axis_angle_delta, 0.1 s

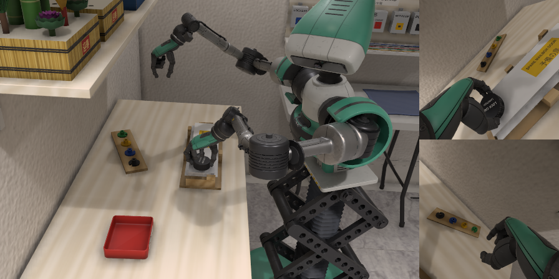R 541 -380 274, 1 1 -100, 100 1 1, 17, tips 15 24 124, 15 68 126, 6 43 74, -10 40 66, -21 39 60. L 426 -62 79, 0 -1 -100, -92 40 0, 50, tips 15 -14 124, 24 -79 125, 6 -79 126, -10 -43 56, -22 -42 51. Base. Camera 613 1098 864, -15 -85 -51, -99 15 4

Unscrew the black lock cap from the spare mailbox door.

right position: 0.0 0.0 -0.1; gripper: 1.7; thumb: 0.0 0.0 0.0; index: 0.0 0.0 0.0; middle: 0.0 0.0 0.0; ring: 0.0 0.0 0.0; little: 0.0 0.0 0.0
left position: 0.1 -0.1 0.1; rotation: 0.00 0.00 1.00 28.5; gripper: 3.5; thumb: 0.3 -3.3 -0.8; index: -0.2 1.7 -0.3; middle: 0.0 1.6 -0.4; ring: 0.0 0.0 0.0; little: 0.0 0.0 0.0
base: 0.0 0.0 0.0
